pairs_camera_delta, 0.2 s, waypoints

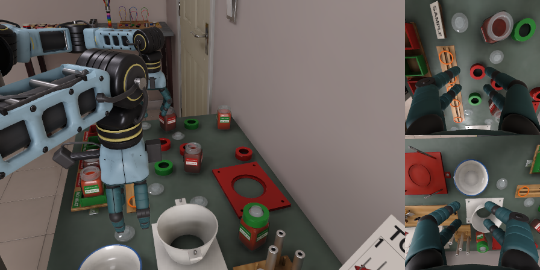R -114 120 478, -1 86 51, -23 -50 84, 41, tips 19 -29 131, 19 29 131, -19 29 131, -19 -29 131. L -156 -79 954, -1 86 51, 98 -9 18, 41, tips 18 28 131, 19 -29 131, -19 -28 131, -19 29 131. Base. Camera 538, 2 -86 -51

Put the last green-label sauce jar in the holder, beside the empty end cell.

R: position x=+2 y=+0 z=+2 rotation rx=-0.1 ry=+0.0 rz=+0.1 index index_x=+0 index_y=+0 index_z=+0 middle middle_x=+0 middle_y=+0 middle_z=+0 ring ring_x=+0 ring_y=+0 ring_z=+0 | L: position x=+1 y=+0 z=+2 rotation rx=-0.1 ry=-0.1 rz=+0.1 grip=+1 thumb thumb_x=+0 thumb_y=+0 thumb_z=+0 index index_x=+0 index_y=+0 index_z=+0 middle middle_x=+0 middle_y=+0 middle_z=+0 ring ring_x=+0 ring_y=+0 ring_z=+0 | base forward=+30 left=+12 turn_left=+0.0
